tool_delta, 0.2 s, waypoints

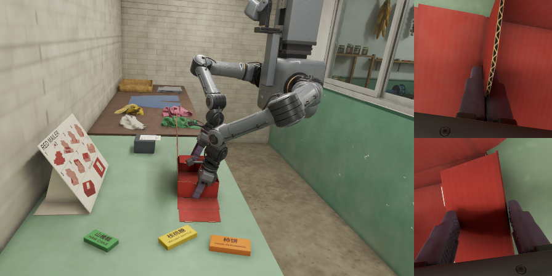R -22 549 1319, -41 89 -20, -9 18 98, 61. L -2 624 1090, -34 94 -3, -7 0 100, 6. Base. Camera 643, 2 32 95, 100 -7 0

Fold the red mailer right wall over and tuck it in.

R494497511500500500497 L496502506500500500494 B500500500
